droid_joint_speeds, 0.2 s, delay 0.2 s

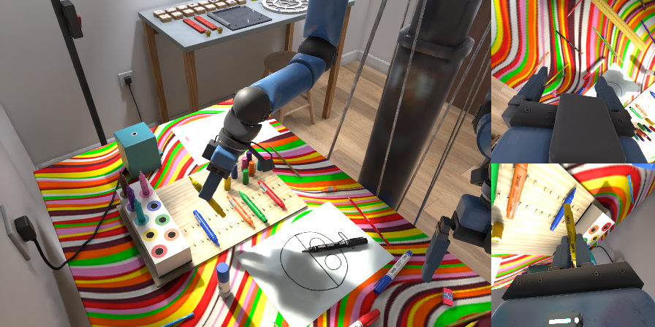R joints -7 0 100 -14 -73 70, 539 -211 127, 47 -18 -87, 80 50 33, 14. L joints 7 6 119 -3 -105 7, 507 281 249, 34 9 -94, 26 -97 0, 94. Torso joints 751. Base. Camera 905 205 711, -57 -47 -67, -64 77 0

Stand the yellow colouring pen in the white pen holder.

[0.04, 0.12, -0.26, -0.29, 0.54, -0.41, 0.99, 0.00, 0.00, 0.00, 0.00, 0.00, 0.00, 0.00, 0.000, 0.000, 0.000, 0.00]
